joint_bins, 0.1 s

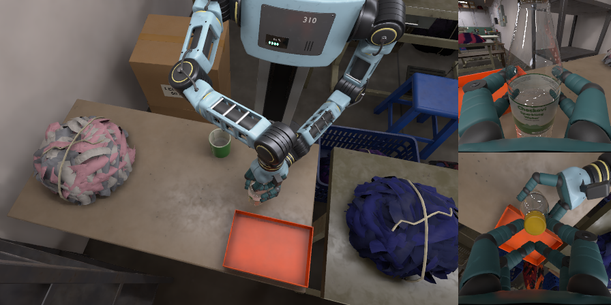R joints 78 6 -69 71 -108 104 113, 516 4 215, 0 0 -100, -60 80 0, 25, tips 18 -20 131, 19 21 131, -19 6 126, -19 -6 126. L joints -7 6 -31 97 41 3 51, 513 -13 105, 87 -49 0, -49 -87 0, 47, tips 19 31 130, 19 -32 131, -19 -32 131, -19 32 131. Torso joints 692. Camera 786 -20 914, -43 -12 -90, -23 97 -2

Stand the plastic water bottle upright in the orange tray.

127 128 129 128 127 128 139 22 128 130 127 128 125 126 128 126 126 128 130 126 128 128 128 128 128 128 128 74 128 128 128 128 128 128 128 128 128 128 128 128 128
